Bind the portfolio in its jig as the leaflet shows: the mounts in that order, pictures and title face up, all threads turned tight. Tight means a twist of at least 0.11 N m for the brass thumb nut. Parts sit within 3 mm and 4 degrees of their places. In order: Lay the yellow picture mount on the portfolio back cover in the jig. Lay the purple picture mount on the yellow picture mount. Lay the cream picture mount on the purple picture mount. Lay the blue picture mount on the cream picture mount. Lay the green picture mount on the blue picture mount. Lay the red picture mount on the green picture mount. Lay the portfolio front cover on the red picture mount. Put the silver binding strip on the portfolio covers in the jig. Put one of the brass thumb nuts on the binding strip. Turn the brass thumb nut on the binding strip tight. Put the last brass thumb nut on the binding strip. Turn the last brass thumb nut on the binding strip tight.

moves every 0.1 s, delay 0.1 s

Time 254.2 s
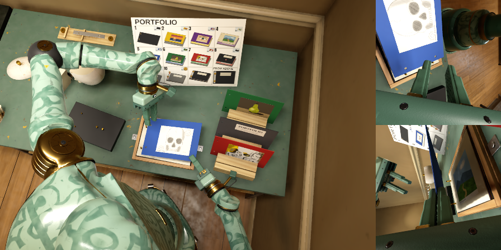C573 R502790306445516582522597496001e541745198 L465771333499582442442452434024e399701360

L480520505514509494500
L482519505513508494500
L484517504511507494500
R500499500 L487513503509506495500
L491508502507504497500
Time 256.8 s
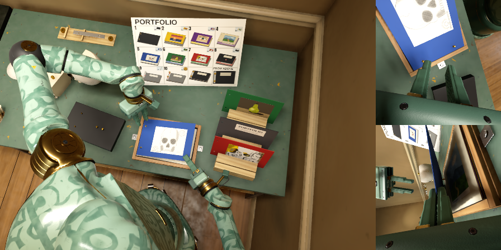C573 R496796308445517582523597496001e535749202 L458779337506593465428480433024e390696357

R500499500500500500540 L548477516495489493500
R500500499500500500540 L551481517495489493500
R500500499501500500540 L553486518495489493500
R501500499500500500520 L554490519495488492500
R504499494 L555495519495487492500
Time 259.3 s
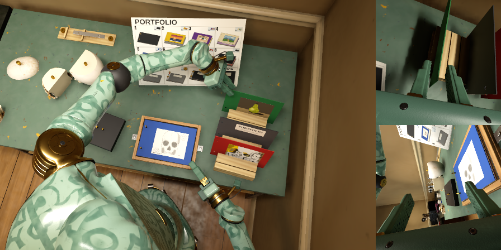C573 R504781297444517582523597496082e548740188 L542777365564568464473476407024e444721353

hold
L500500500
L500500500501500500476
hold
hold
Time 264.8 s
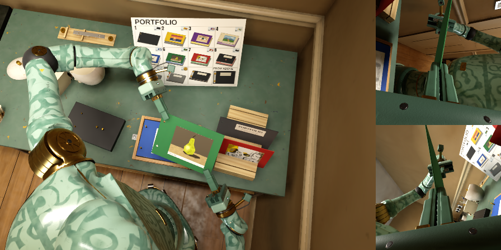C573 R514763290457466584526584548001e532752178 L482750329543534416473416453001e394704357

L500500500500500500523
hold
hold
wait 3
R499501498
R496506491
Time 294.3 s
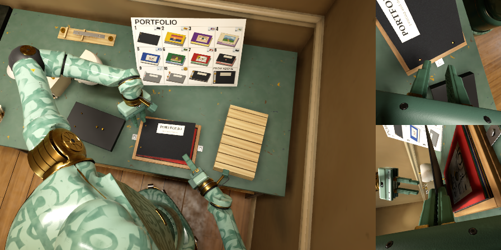C573 R496794308445517582523597496002e537748201 L454782336503594466426479436024e387700355

R499503499
hold
R500500499
hold
hold
R500499500500500500516 L497495510502496501500
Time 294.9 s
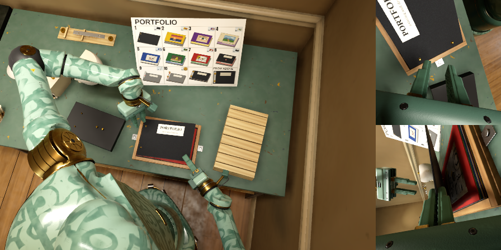C573 R496795308445517582523597496002e536748202 L454782336503594466426479436024e387700355

R500499500500500500538 L493490522503492502500
L490487534504489502500
R500500500501500500530 L488485541504487502500
L486484546505485503500
R500500499500500500511 L485484548505484504500
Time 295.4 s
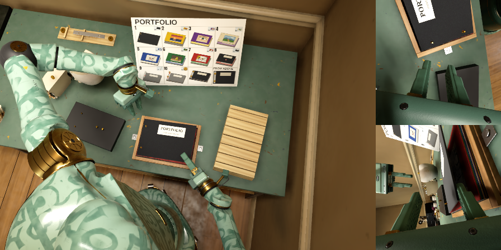C573 R496795308445517582523597496062e536748202 L451777349505596471437481424024e384692354

L485486549505484504500
L485487549506484503504
R504499494 L484489549506484503500
R508499487 L484490550506484504500
R512499481 L485492550506484504500
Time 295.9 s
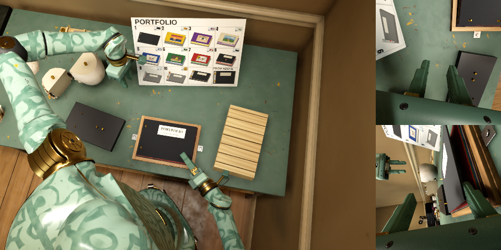C573 R496795307445517582523597496073e536748201 L443770375506598482463485408028e381685353

R514498479 L485493550506484504504
R512490482 L485493550506484504500
R509479486 L484494550507484504500
R507466487 L485495546506485503500
R509458482 L486495542506486503503
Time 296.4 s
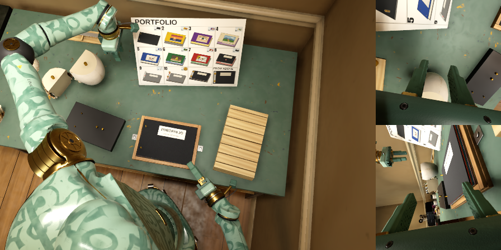C573 R502791298445517582524597496073e542745191 L435767401503600493492493401032e384690355

R514463471e520478465 L490496534505489503500
R518472459 L493497524504492503500
R521479452 L496498513
R521480451
R521481452 L500500500501500500500
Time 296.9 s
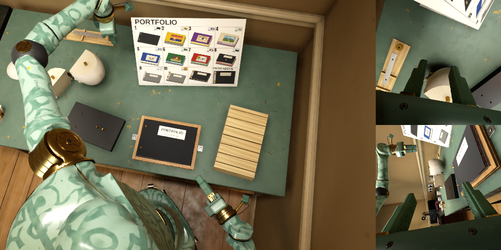C573 R510775281445518582524597495073e552733172 L430765417500600499511499401035e390697357

R521482452
R521483453 L500500500
R519484457
R515486465
R511490475
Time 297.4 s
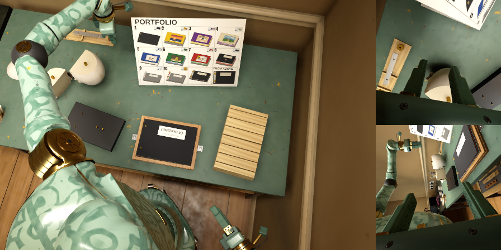C573 R521765257445517582524597495073e552718150 L430765417500600500511500401035e390697357

R506495487
hold
hold
hold
hold
B498502498
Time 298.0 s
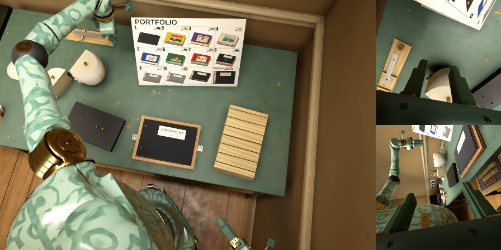C573 R524763250445517582523597496073e551713145 L430765417500600500511500401035e390697357

B495505496
B491509494
B488514492
B484518490
B481521487
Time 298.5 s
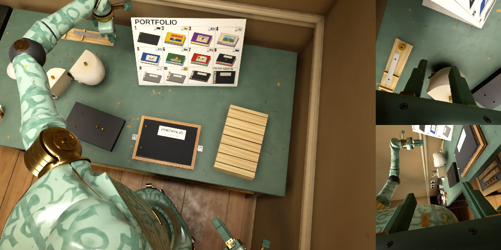C573 R520763250446517582523597496073e545713144 L428765418500600500509500400035e387697359

B478525485
B476528483
B473530482
B471533480
B470535479
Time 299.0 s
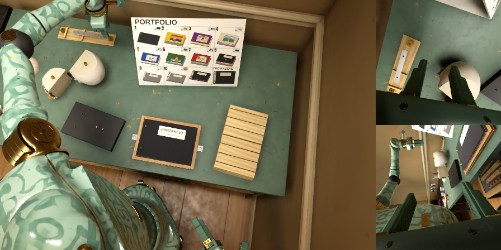C573 R503763250451517585523597494073e523713144 L421765423500600500503500400035e377697367

B468536478
B468536478
B468537478
B468537478
B468536478
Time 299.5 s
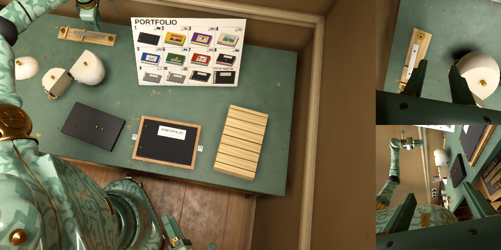C573 R481763252458517589523597492073e492713144 L412765431500600500496500400035e364697378

B469535479
B471533481
B472531481
B475528483
R500500499 B477526485
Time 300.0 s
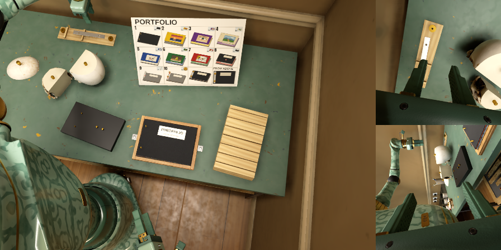C573 R459763256464517592522597491073e462713147 L404765439500600500488500401035e353697390

B480522487
B484519489
B487515491
B490511493
B494507496
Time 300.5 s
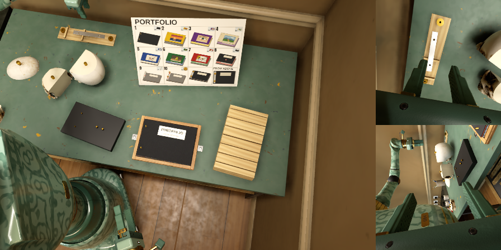C573 R446763259469517593521597490073e444713151 L400765445500600500484500401035e346697398

hold
hold
hold
hold
hold
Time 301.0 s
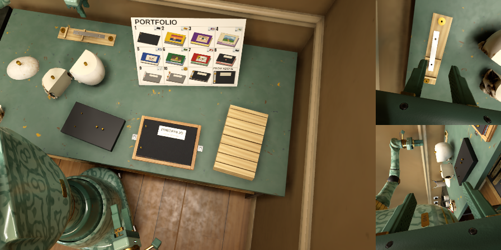C573 R444763260469517594521597490073e441713151 L399765446500600500483500401035e345697399

hold
hold
R500501500 L500500500
R500506500e500506500 L500506500e500505500
R500514500e500515499 L500514500e501512501
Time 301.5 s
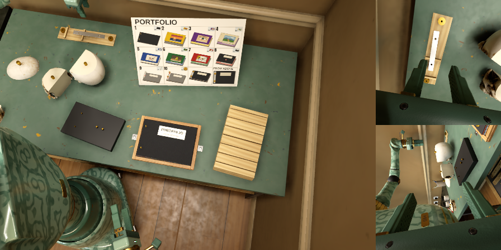C573 R444763260469517594521597490073e441713151 L399765446500600500483500401035e345697399

R500522500e501522499 L500523499e501518501
R500526500e501525500 L500526500e501520501
R500525500e501524500 L500525500e501519501
R499520500e501521499 L499520500e501517501
R499517499e501519499 L500517500500500500500e500515501
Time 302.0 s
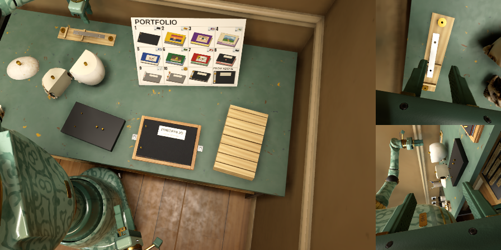C573 R444774260469517594521597490073e442724151 L399777446500600500483500401035e345705400

R500515499e501517498 L500514500e499513502
R500509500e501513497 L500508499e498509501
R500502500
hold
hold
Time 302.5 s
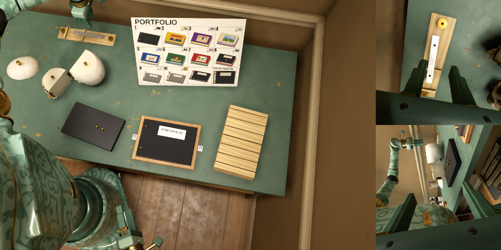C573 R444780260469517594521597489073e442731150 L399782446500600500483500401035e345711400

L499501500
hold
L496507501
L492517503501499502500
L488529505501498504500
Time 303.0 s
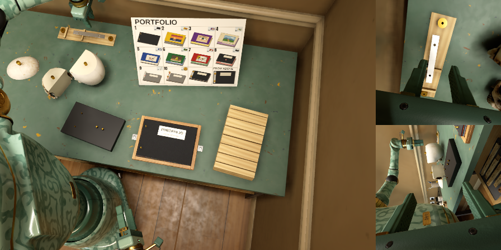C573 R444780260469517594521597490073e442731150 L399783446500600500483500401035e345711400

L485538506500497504500
L483541507501497504500
L483539506501497504500
L487533504501498504500
L492527502
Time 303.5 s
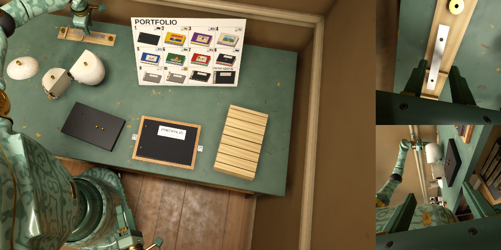C573 R444780260469517594521597490073e442731150 L391802449493600501488500401035e349720400

L497519501
L498514501
L499508500
hold
L500500500
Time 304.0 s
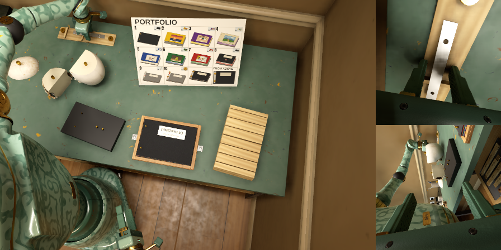C573 R444780260469517594521597490073e442731150 L389812450491600501488500401035e352727398

L500499500500499500464
hold
hold
L499500500
hold
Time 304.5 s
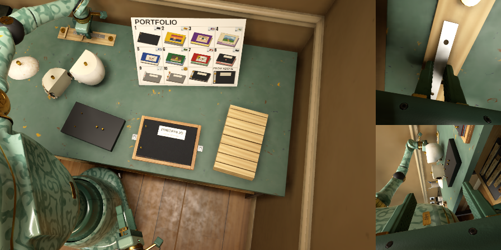C573 R444780260469517594521597490073e442731150 L389812450491600501489500401017e352727398

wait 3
L499500501
hold
hold
L500488500
L501474499
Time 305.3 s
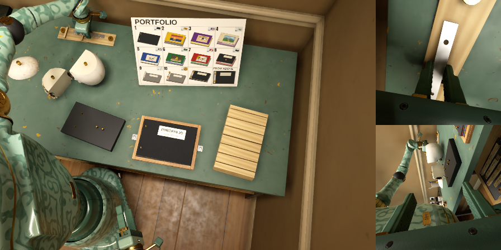C573 R444780260469517594521597490073e442731150 L389812450491600501489500401017e352727398

L502464497500499500500
L505462491500497500500
L512462480500493499500
L518463470500490499500
L521464464500487499500
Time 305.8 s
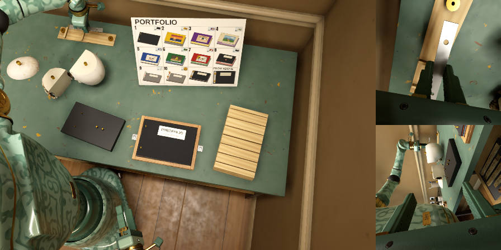C573 R444780260469517594521597490073e442731150 L392793444491600502496501400017e345715400

L523465462500486499500
L523466462499487499500
L523467462499487499500
L524472460500486499500
L526478457500484499500
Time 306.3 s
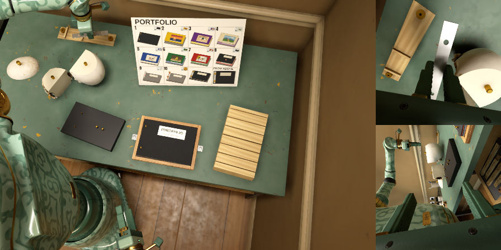C573 R444780260469517594521597490073e442731150 L404775425493600500519502402017e341705400

L528487454500483499500
L529495453500483499500
L530499452500483499500
L529501453500483499500
L529503452501484499500
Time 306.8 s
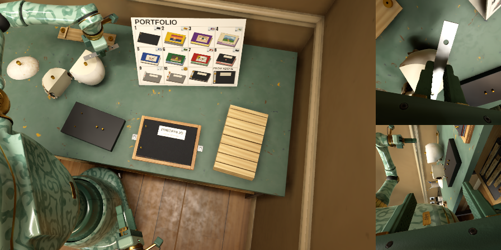C573 R444780260469517594521597490073e442731150 L419771401494600499548502412017e348713401

L528506453501484499500
L528512454500484499500
L527518455500484498500
L527520456501484498500e533521491
L527520456501484499500e535512492
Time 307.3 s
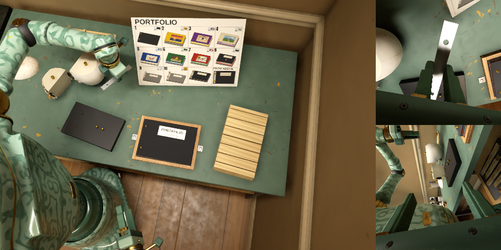C573 R444780260469517594521597490073e442731150 L433777377496600499572502430017e364729398

L527519456500485499500e537509490
L526519456500485498500e536509488
L526519456500484498500e537508486
L526520456500484498500e538507483
L527520456500484499500e539505480
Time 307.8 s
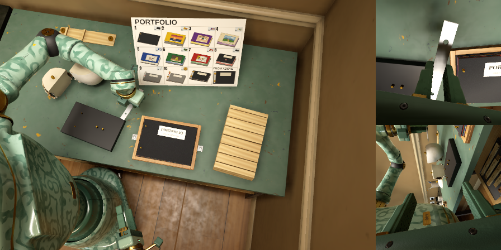C573 R444780260469517594521597490073e442731150 L447787354498600499589502453017e384734392

L527520456500485499500e539504478
L525518459500486498500e536501477
L522518463501487498500e532499478
L515517474500490499500e523500482
L509517485500494499500e512505487
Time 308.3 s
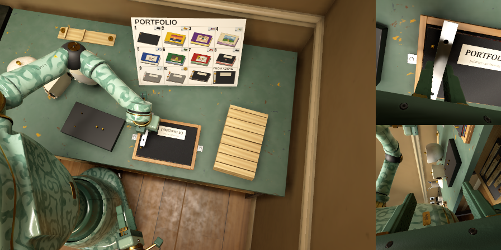C573 R444780260469517594521597490073e442731150 L460797332499600501597501477017e404735380

L504510494e503505494
L501504498e501503498
hold
hold
L489502500500499500500
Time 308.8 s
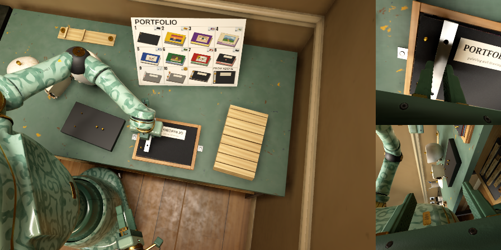C573 R444780260469517594521597490073e442731150 L462801330500600500598500481017e407737377

L479506500
L479508500
L487507500
L494505499
hold
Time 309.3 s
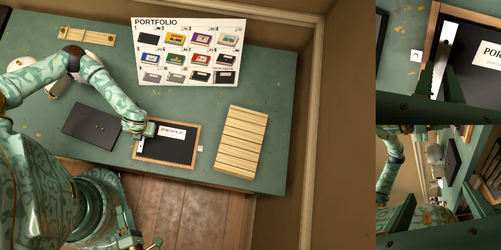C573 R444780260469517594521597490073e442731150 L454804330500600500598500482017e403739379

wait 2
L500500500
L500501499
L500502499
L500503499
L500503500
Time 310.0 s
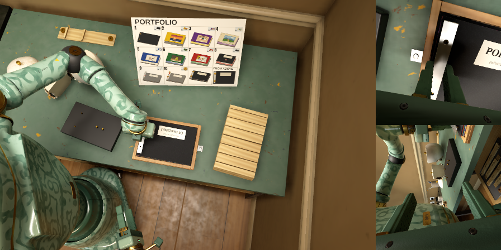C573 R444780260469517594521597490073e442731150 L454805329500600500598500482017e402740379

L500503500
L500503500
L499503500
L499503500
L499505500e502499499
